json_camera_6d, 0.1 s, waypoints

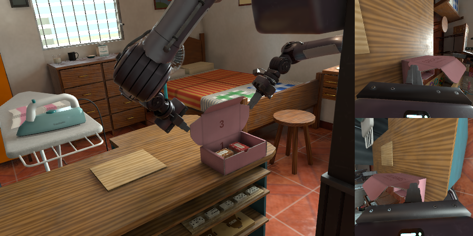R 309 -52 1189, -58 81 4, 60 39 70, 0. L 31 36 1027, 54 47 70, 64 -77 3, 0. Base. Camera 553, -9 -93 -35
{"right": {"position": [0.309, -0.052, 1.189], "rotation": [-0.555, -0.431, 0.712, 0.597, 0.390, 0.701], "gripper": 0.000}, "left": {"position": [0.031, 0.036, 1.027], "rotation": [-0.552, -0.431, 0.714, 0.637, -0.771, 0.026], "gripper": 0.000}, "base": [0.000, 0.000, 0.000]}

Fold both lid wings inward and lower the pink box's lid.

{"right": {"position": [0.304, -0.048, 1.185], "rotation": [-0.551, -0.435, 0.712, 0.600, 0.388, 0.700], "gripper": 0.000}, "left": {"position": [0.036, 0.036, 1.029], "rotation": [-0.552, -0.431, 0.714, 0.637, -0.770, 0.028], "gripper": 0.000}, "base": [0.000, 0.000, 0.000]}
